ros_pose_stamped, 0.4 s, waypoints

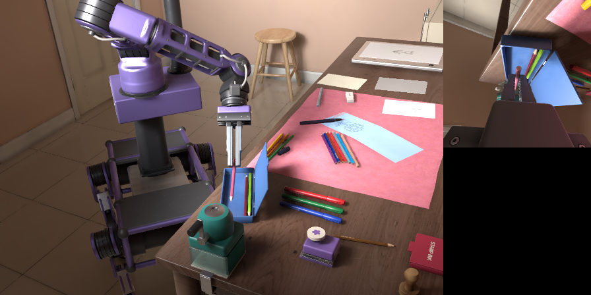R 517 145 60, 69 -26 -68, 35 94 0, 7. Camera 1414 -106 634, -84 21 -50, 28 96 -7
pose: {position: {x: 0.5169, y: 0.1450, z: 0.0603}, orientation: {x: 0.163, y: 0.902, z: -0.071, w: 0.393}}
gripper: {position: 0.0066}

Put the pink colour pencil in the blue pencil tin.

pose: {position: {x: 0.5187, y: 0.1439, z: 0.0406}, orientation: {x: 0.163, y: 0.902, z: -0.071, w: 0.393}}
gripper: {position: 0.0028}
